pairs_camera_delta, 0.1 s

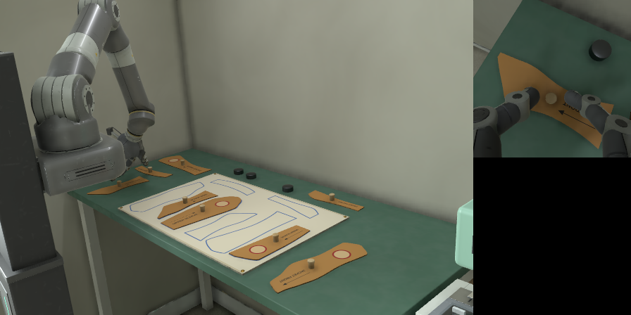R -437 57 1913, -41 74 54, 45 -35 82, 32, tips 0 -29 176, 30 125 157, 0 26 178, -30 125 157. Base. Camera 660, -8 -95 -31

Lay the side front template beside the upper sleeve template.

position x=+1 y=+19 z=+6 rotation rx=+0.4 ry=-0.1 rz=+0.3 grip=-4 thumb thumb_x=+0 thumb_y=+1 thumb_z=+0 index index_x=+0 index_y=+0 index_z=-1 middle middle_x=+0 middle_y=-1 middle_z=+0 ring ring_x=+0 ring_y=+0 ring_z=-1 | base forward=+0 left=+0 turn_left=+0.0
